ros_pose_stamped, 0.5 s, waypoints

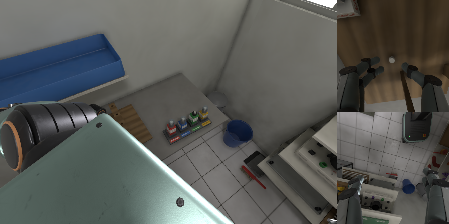R 374 -404 368, 0 0 -100, 0 100 0, 126, tips 0 -75 146, 12 74 147, -12 74 147. L 197 580 58, 5 0 -100, 50 87 2, 42, tips 0 28 145, 12 -36 146, -12 -26 146. Base. Head 40 55. Camera 106 47 875, 44 37 -82, 64 -77 0
right_pose: {position: {x: 0.3740, y: -0.4036, z: 0.3683}, orientation: {x: 0.000, y: -1.000, z: 0.000, w: 0.001}}
right_gripper: {position: 0.1261}
right_thumb: {thumb_x: 0.0000, thumb_y: -0.0749, thumb_z: 0.1456}
right_index: {index_x: 0.0115, index_y: 0.0737, index_z: 0.1467}
right_middle: {middle_x: -0.0115, middle_y: 0.0737, middle_z: 0.1467}
left_pose: {position: {x: 0.1966, y: 0.5801, z: 0.0582}, orientation: {x: 0.258, y: 0.966, z: 0.005, w: 0.023}}
left_gripper: {position: 0.0420}
left_thumb: {thumb_x: 0.0000, thumb_y: 0.0280, thumb_z: 0.1450}
left_index: {index_x: 0.0115, index_y: -0.0357, index_z: 0.1461}
left_middle: {middle_x: -0.0115, middle_y: -0.0264, middle_z: 0.1458}
base: {forward: 0.0000, left: 0.0000, turn_left: 0.000}
head: {pan: 0.696, tilt: 0.961}

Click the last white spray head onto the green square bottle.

right_pose: {position: {x: 0.3746, y: -0.4036, z: 0.3681}, orientation: {x: 0.000, y: -1.000, z: -0.001, w: 0.001}}
right_index: {index_x: 0.0115, index_y: 0.0736, index_z: 0.1468}
right_middle: {middle_x: -0.0115, middle_y: 0.0736, middle_z: 0.1468}
left_pose: {position: {x: 0.1999, y: 0.5801, z: 0.0524}, orientation: {x: 0.286, y: 0.958, z: 0.001, w: 0.003}}
left_gripper: {position: 0.0397}
left_thumb: {thumb_x: 0.0000, thumb_y: 0.0283, thumb_z: 0.1450}
left_index: {index_x: 0.0115, index_y: -0.0279, index_z: 0.1463}
left_middle: {middle_x: -0.0115, middle_y: -0.0277, middle_z: 0.1462}
head: {pan: 0.694, tilt: 0.961}
